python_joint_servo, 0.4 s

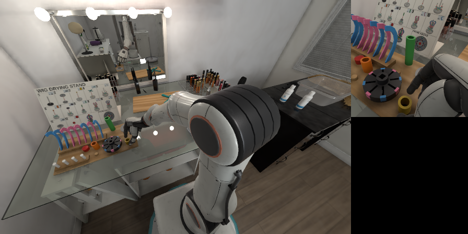R joints -11 1 131 64 34 -67, 514 254 42, -15 47 -87, 95 32 1, 29, tips 21 32 176, 21 102 178, 9 62 105, -14 57 94, -30 56 84. Torso joints 317. Base. Camera 18 129 632, 68 -25 -69, -34 -94 0
arm.servo_j([-0.192, 0.023, 2.281, 1.125, 0.598, -1.171])
arm.gripper.move(0.029)
arm.move_thumb(0.021, 0.032, 0.176)
arm.move_index(0.021, 0.102, 0.178)
arm.move_middle(0.009, 0.062, 0.105)
arm.move_ring(-0.014, 0.057, 0.094)
arm.move_little(-0.030, 0.056, 0.084)
torso.move(0.317)
base.move(0.000, 0.000, 0.000)

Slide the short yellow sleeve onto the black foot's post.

arm.servo_j([-0.200, 0.033, 2.288, 1.165, 0.584, -1.201])
arm.move_thumb(0.021, 0.031, 0.176)
arm.move_index(0.021, 0.101, 0.178)
arm.move_middle(0.008, 0.063, 0.105)
arm.move_little(-0.031, 0.056, 0.084)
base.move(0.000, 0.000, -0.001)
